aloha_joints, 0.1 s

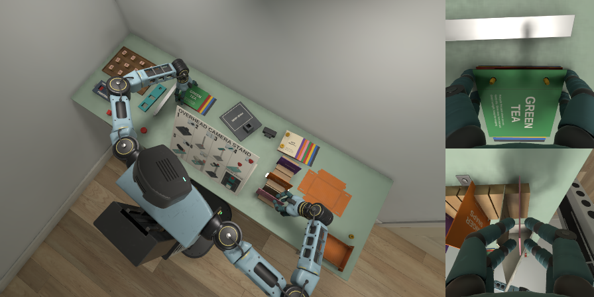R joints 85 100 -97 116 -59 77 4, 326 -326 875, -9 57 -82, -99 -11 4, 13, tips 19 -14 131, 19 15 131, -19 14 131, -19 -13 131. L joints 87 62 -108 80 -88 70 24, 503 408 775, -1 2 -100, 99 11 -1, 112, tips 19 68 129, 19 -68 129, -19 -68 129, -19 69 129. Torso joints 628. Base. Camera 96 -219 2009, 22 20 -95, 64 -77 -2
[1.521, 1.078, -1.884, 1.391, -1.543, 1.226, 0.419, 1.00, 0.019, 0.068, 0.129, 0.019, -0.068, 0.129, -0.019, -0.068, 0.129, -0.019, 0.069, 0.129, 1.480, 1.741, -1.687, 2.031, -1.022, 1.337, 0.063, 0.11, 0.019, -0.014, 0.131, 0.019, 0.015, 0.131, -0.019, 0.014, 0.131, -0.019, -0.013, 0.131, 0.628, 0.000, 0.000, 0.000]

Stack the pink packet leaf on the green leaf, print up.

[1.518, 1.077, -1.884, 1.392, -1.545, 1.223, 0.421, 0.95, 0.019, 0.065, 0.131, 0.019, -0.062, 0.132, -0.019, -0.061, 0.132, -0.019, 0.063, 0.131, 1.480, 1.738, -1.687, 2.028, -1.023, 1.339, 0.065, 0.12, 0.019, -0.014, 0.131, 0.019, 0.015, 0.131, -0.019, 0.015, 0.131, -0.019, -0.015, 0.131, 0.628, 0.000, 0.000, 0.000]
